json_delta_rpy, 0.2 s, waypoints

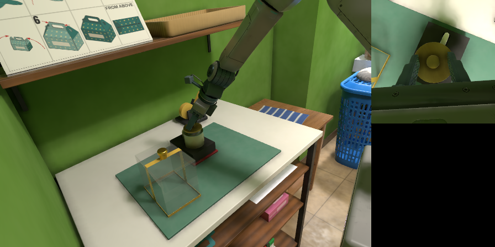R 678 3 143, 53 14 -83, 26 -97 0, 46. Camera 188 565 543, 60 -65 -47, -77 -62 -14

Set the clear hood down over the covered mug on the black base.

{"arm": {"position": {"x": -14.8, "y": 18.6, "z": 25.9}}}
